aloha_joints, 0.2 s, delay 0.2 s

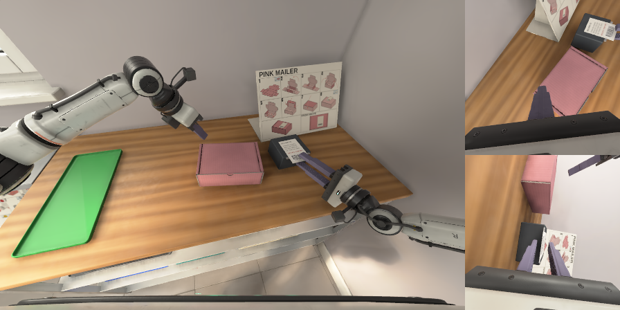R joints 67 76 -117 113 -86 -38 67, 509 -253 928, 86 49 -14, 14 3 99, 30. L joints 74 37 -66 97 72 -79 15, 567 104 996, 34 -30 -89, -66 -75 0, 0. Torso joints 389. Base. Head 0 48. Camera 149 0 1356, 67 0 -74, 0 -100 0
[1.299, 0.639, -1.158, 1.694, 1.258, -1.386, 0.260, 0.00, 1.167, 1.321, -2.034, 1.966, -1.508, -0.657, 1.172, 0.23, 0.389, 0.000, 0.000, 0.000, -0.001, 0.839]

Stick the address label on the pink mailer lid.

[1.299, 0.639, -1.158, 1.692, 1.258, -1.385, 0.259, 0.00, 1.163, 1.319, -2.032, 1.970, -1.492, -0.661, 1.157, 0.04, 0.389, 0.000, 0.000, 0.000, -0.002, 0.837]
